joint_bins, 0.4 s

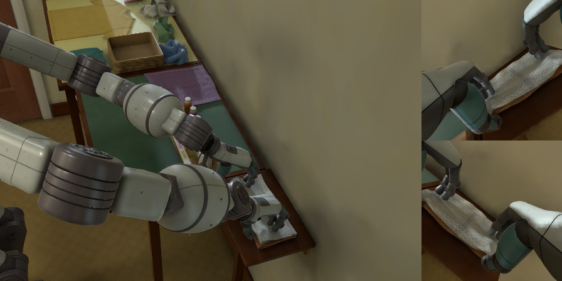R joints 123 52 -142 86 48 -13 66, 814 -425 51, 9 0 -100, 98 17 8, 50, tips 21 22 153, 30 93 155, 6 93 155. L joints 76 -1 -69 70 14 -72 60, 811 -241 48, 8 -1 -100, -99 11 -8, 51, tips 21 -22 153, 30 -93 155, 6 -93 154. Torso joints 490. Base. Camera 379 -1128 1134, 26 68 -68, 94 -33 3

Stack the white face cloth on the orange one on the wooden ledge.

123 134 139 130 140 122 109 109 128 128 128 128 128 128 128 128 128 128 128 128 130 129 125 128 108 128 128 128 128 128 128 128 128 128 128 128 128 128
